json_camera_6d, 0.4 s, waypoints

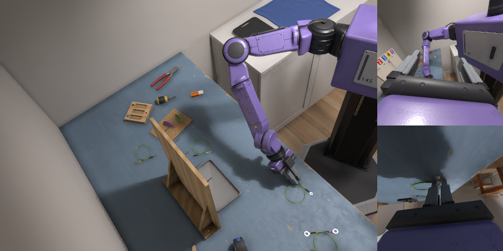R 408 205 1235, 61 74 28, 66 -68 32, 11. L 573 -21 824, -54 -59 60, 82 -22 52, 94. Camera 2007, -17 -55 -82
{"right": {"position": [0.408, 0.205, 1.235], "rotation": [-0.431, 0.011, 0.902, 0.661, -0.677, 0.324], "gripper": 0.011}, "left": {"position": [0.573, -0.021, 0.824], "rotation": [0.175, -0.774, -0.608, 0.822, -0.224, 0.523], "gripper": 0.094}}

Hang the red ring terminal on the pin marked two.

{"right": {"position": [0.407, 0.200, 1.228], "rotation": [-0.439, 0.022, 0.898, 0.656, -0.675, 0.337], "gripper": 0.000}, "left": {"position": [0.573, -0.021, 0.824], "rotation": [0.175, -0.774, -0.609, 0.822, -0.225, 0.523], "gripper": 0.094}}
